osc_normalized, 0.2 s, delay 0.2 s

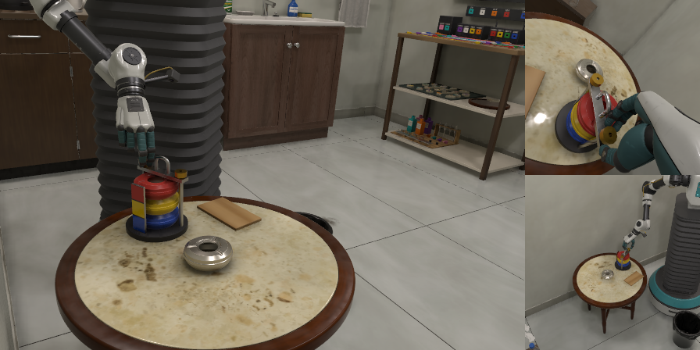R 137 -474 656, 0 0 -100, 56 -83 0, 27, tips 15 26 124, 23 68 126, 6 67 125, -10 40 66, -21 39 59. Base. Camera 582 -1371 1030, -17 91 -38, 98 21 6

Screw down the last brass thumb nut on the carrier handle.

[0.000, -0.003, 0.003, 0.000, 0.000, -0.012, 0.87, 0.000, -0.017, 0.000, 0.001, -0.001, -0.004, 0.000, 0.010, -0.004, 0.000, 0.000, 0.000, 0.000, 0.000, 0.000, 0.000, 0.000, 0.000]
